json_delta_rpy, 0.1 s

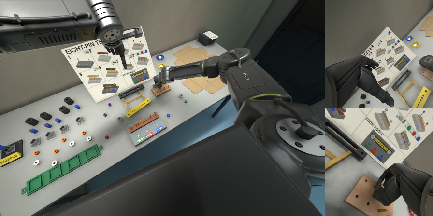R 611 -213 827, 0 0 -100, 100 10 0, 0, tips 15 31 89, 16 44 91, 5 36 60, -8 34 53, -17 33 48. L 567 -47 1120, 0 0 -100, -100 0 0, 81, tips 13 10 103, 18 -89 104, 3 -90 105, -11 -90 102, -24 -88 86. Base. Camera 117 -29 1433, 47 -21 -86, -40 -92 0

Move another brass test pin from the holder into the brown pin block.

{"right": {"position": {"x": -7.9, "y": 7.1, "z": 10.0}, "rotation": {"roll": -0.1, "pitch": -0.4, "yaw": 0.5}, "ring": {"ring_x": 0.0, "ring_y": 0.1, "ring_z": -1.4}}}
